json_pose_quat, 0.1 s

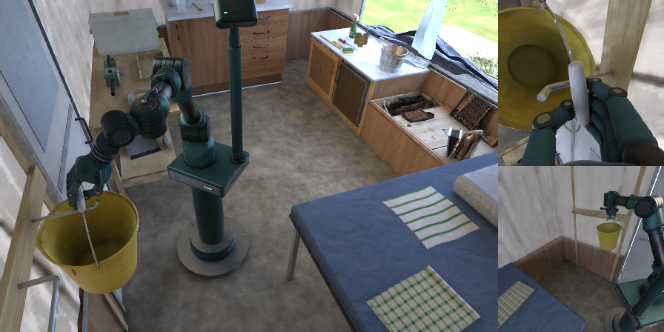R 679 62 1189, 49 -42 -77, 59 -49 64, 0, tips 0 -8 144, 35 2 146, 12 3 146, -12 2 146, -35 -2 144. Camera 1021 771 1862, -67 -33 -67, -44 90 0
{"arm": {"position": [0.679, 0.062, 1.189], "rotation": [0.311, 0.851, 0.398, 0.142], "gripper": 0.000, "thumb": [0.000, -0.008, 0.144], "index": [0.035, 0.002, 0.146], "middle": [0.012, 0.003, 0.146], "ring": [-0.012, 0.002, 0.146], "little": [-0.035, -0.002, 0.144]}}

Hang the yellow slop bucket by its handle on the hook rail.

{"arm": {"position": [0.680, 0.060, 1.176], "rotation": [0.311, 0.851, 0.398, 0.144], "thumb": [0.000, 0.000, 0.140], "index": [0.035, 0.000, 0.145], "middle": [0.012, -0.002, 0.144], "ring": [-0.012, -0.001, 0.144], "little": [-0.035, -0.004, 0.143]}}
